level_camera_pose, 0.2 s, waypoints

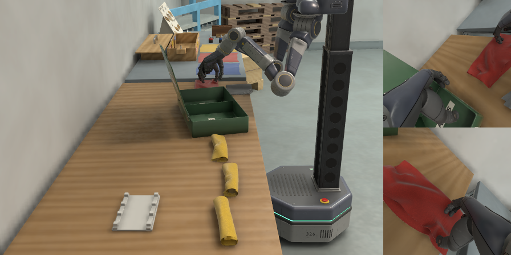R 73 686 2332, 0 100 0, -99 0 -12, 55, tips 16 12 124, 24 82 126, 6 83 125, -10 40 66, -22 39 60. L 77 575 2021, -5 100 2, 93 5 -36, 64, tips 15 -7 125, 24 -86 125, 6 -86 125, -10 -40 66, -22 -39 59. Base. Camera 1542, -1 38 92, 100 4 0
R518672833500600500401500488055t500500500i500500500m500500500r500500500l500500500 L519644755495600502593505464064t500500500i500500500m500500500r500500500l500500500 B500500500

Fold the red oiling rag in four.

R518672834501600500401501488058t499499500m500501501
